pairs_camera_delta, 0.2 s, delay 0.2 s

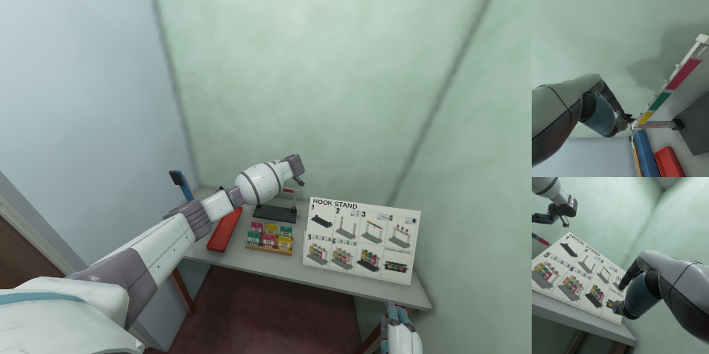R 358 406 523, 35 2 94, 20 -98 -6, 15, tips 21 33 153, 23 83 154, 8 54 93. L -1 3 959, -67 50 55, -15 63 -76, 0, tips 22 -44 153, 25 -72 155, 9 -55 79. Base. Head 23 32. Camera 744, 0 -85 -53

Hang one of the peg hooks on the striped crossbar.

R: position x=+0 y=+0 z=+0 rotation rx=+0.0 ry=-0.1 rz=+0.0 thumb thumb_x=+0 thumb_y=+0 thumb_z=+0 index index_x=-1 index_y=+0 index_z=+0 middle middle_x=+0 middle_y=+0 middle_z=-1 | L: position x=+0 y=+3 z=+1 rotation rx=+0.5 ry=-0.3 rz=+0.4 thumb thumb_x=+2 thumb_y=-8 thumb_z=-3 index index_x=+1 index_y=+9 index_z=-3 middle middle_x=+0 middle_y=-1 middle_z=+0 | base forward=+0 left=+0 turn_left=+0.0
